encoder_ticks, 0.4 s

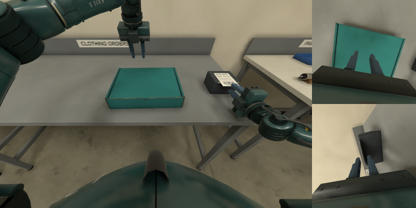R joints 88 88 -115 133 -28 -48 21, 490 -338 75, 100 1 -10, -10 0 -100, 21. L joints 110 13 -93 58 -84 91 -135, 609 78 176, 26 0 -97, 0 -100 0, 34. Torso joints 272. Base. Head 0 45. Camera 111 0 362, 71 0 -71, 0 -100 0
3054,3046,744,3558,1726,1503,2283,21,3303,2193,985,2709,1087,3080,517,34,272,0,0,2048,2048,2561

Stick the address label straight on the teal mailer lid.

3054,3036,747,3546,1731,1504,2284,18,3303,2193,985,2708,1088,3080,516,34,272,0,0,2048,2047,2561
